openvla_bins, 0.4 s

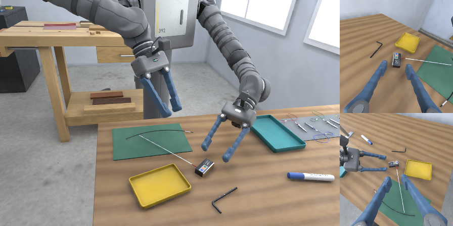R 3 -11 637, 41 91 9, -64 36 -68, 30. L 139 113 675, -57 78 -27, -76 -37 54, 56. Camera 476, 6 -86 -51

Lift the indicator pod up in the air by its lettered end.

128 128 128 128 128 128 62 117 142 123 130 126 125 115
